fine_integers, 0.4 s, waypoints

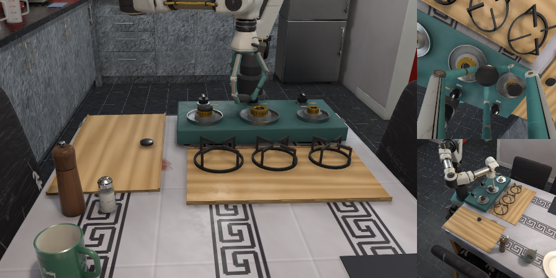R 484 -243 139, 0 0 -100, -31 -95 0, 53, tips 0 -32 199, 29 17 199, -28 17 199. Base. Camera 1538 -694 549, -86 28 -44, 30 95 1
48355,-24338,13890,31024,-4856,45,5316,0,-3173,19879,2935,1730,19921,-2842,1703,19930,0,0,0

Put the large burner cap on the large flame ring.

47929,-17954,12425,31067,-4761,-75,3872,0,-1902,19586,1210,724,19445,-1082,581,19390,5,-6,-1
